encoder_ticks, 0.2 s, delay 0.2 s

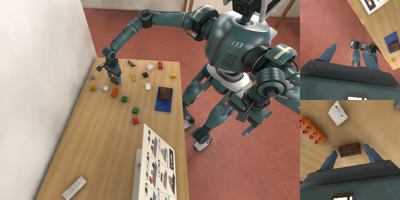R joints 88 48 -115 62 102 -66 -4, 545 -411 23, 1 0 -100, 28 -96 0, 84. L joints 103 69 -75 118 108 -111 53, 357 298 304, 1 -1 -100, -1 -100 1, 82. Torso joints 327. Base. Camera 782 373 815, -34 -51 -79, -84 54 2
3052,2599,742,2758,3206,1297,1999,84,3218,2829,1199,3393,3277,785,2653,82,327,0,0,2048

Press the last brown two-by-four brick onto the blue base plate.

3052,2600,742,2759,3206,1297,2000,35,3218,2829,1199,3393,3277,785,2653,82,327,0,0,2048
